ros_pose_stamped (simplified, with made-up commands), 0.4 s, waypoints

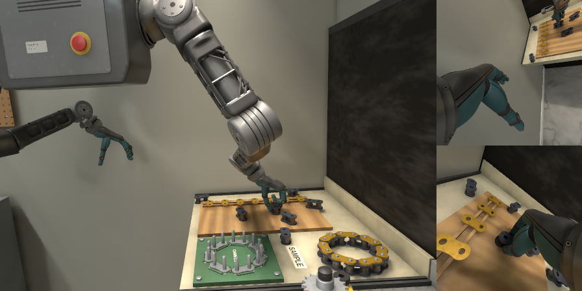R 323 -482 29, 1 -4 -100, 15 -99 4, 6, tips 15 31 125, 15 61 126, 6 44 75, -10 41 65. L 352 121 209, -1 -1 -100, -71 71 0, 96, tips 15 12 123, 21 -106 124, 4 -106 125, -13 -107 122. Base. Camera -713 -439 456, 97 14 -18, 14 -99 -5
right_pose: {position: {x: 0.3226, y: -0.4818, z: 0.0286}, orientation: {x: 0.997, y: 0.074, z: 0.003, w: 0.020}}
right_gripper: {position: 0.0061}
right_thumb: {thumb_x: 0.0147, thumb_y: 0.0312, thumb_z: 0.1248}
right_index: {index_x: 0.0154, index_y: 0.0608, index_z: 0.1259}
right_middle: {middle_x: 0.0062, middle_y: 0.0437, middle_z: 0.0747}
right_ring: {ring_x: -0.0098, ring_y: 0.0408, ring_z: 0.0655}
left_pose: {position: {x: 0.3522, y: 0.1210, z: 0.2089}, orientation: {x: 0.384, y: -0.923, z: 0.003, w: 0.004}}
left_gripper: {position: 0.0960}
left_thumb: {thumb_x: 0.0151, thumb_y: 0.0120, thumb_z: 0.1231}
left_index: {index_x: 0.0211, index_y: -0.1057, index_z: 0.1242}
left_middle: {middle_x: 0.0040, middle_y: -0.1062, middle_z: 0.1253}
left_ring: {ring_x: -0.0125, ring_y: -0.1069, ring_z: 0.1215}
base: {forward: 0.0000, left: 0.0000, turn_left: 0.000}

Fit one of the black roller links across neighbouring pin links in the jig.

right_pose: {position: {x: 0.3223, y: -0.4823, z: 0.0344}, orientation: {x: 0.997, y: 0.072, z: -0.001, w: 0.022}}
right_gripper: {position: 0.0000}
right_thumb: {thumb_x: 0.0162, thumb_y: 0.0437, thumb_z: 0.1214}
right_index: {index_x: 0.0180, index_y: 0.0486, index_z: 0.1217}
right_middle: {middle_x: 0.0062, middle_y: 0.0440, middle_z: 0.0704}
right_ring: {ring_x: -0.0098, ring_y: 0.0408, ring_z: 0.0625}
left_pose: {position: {x: 0.3523, y: 0.1210, z: 0.2090}, orientation: {x: 0.386, y: -0.923, z: 0.003, w: 0.004}}
left_thumb: {thumb_x: 0.0150, thumb_y: 0.0120, thumb_z: 0.1231}
left_index: {index_x: 0.0211, index_y: -0.1056, index_z: 0.1242}
left_ring: {ring_x: -0.0126, ring_y: -0.1069, ring_z: 0.1215}
base: {forward: 0.0000, left: -0.0001, turn_left: 0.000}
